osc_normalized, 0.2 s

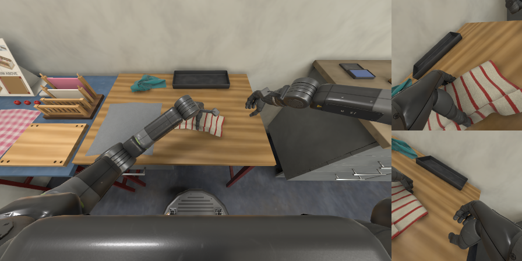R 496 -255 898, -2 21 -98, 100 9 0, 33, tips 15 23 124, 21 71 126, 4 71 126, -13 71 121, -28 72 109. L 509 -21 818, 1 -7 -100, -98 22 -2, 93, tips 15 9 124, 21 -99 126, 4 -99 125, -12 -99 122, -29 -104 102. Base. Head 0 54. Camera 89 -2 1358, 54 0 -84, 0 -100 0

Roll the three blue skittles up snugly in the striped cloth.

[0.000, 0.000, 0.000, 0.000, 0.000, 0.000, 0.32, 0.000, 0.000, 0.000, 0.000, 0.000, 0.000, 0.000, 0.000, 0.000, 0.000, 0.000, 0.000, 0.000, 0.000, 0.000, 0.000, 0.000, 0.000, 0.000, 0.000, 0.000, -0.90, -0.001, 0.046, -0.007, -0.001, -0.029, -0.002, 0.000, 0.022, 0.000, 0.000, 0.019, -0.001, 0.000, -0.019, -0.012, 0.000, 0.000, 0.000, 0.000, 0.000]
